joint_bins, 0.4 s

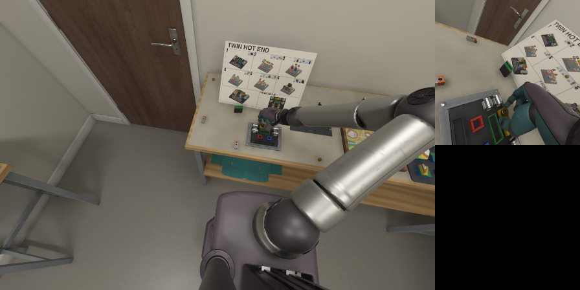R joints 45 61 42 108 -6 -1 -59, 544 10 39, 4 3 -100, 79 61 5, 12, tips 15 28 124, 15 66 126, 6 44 72, -10 41 65, -22 41 58. Torso joints 775. Base. Camera 6 161 791, 46 7 -88, 14 -99 0

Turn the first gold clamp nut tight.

127 127 127 129 130 126 130 30 128 128 128 128 128 128 128 128 130 128 128 128 129 127 129 128 128 128 128
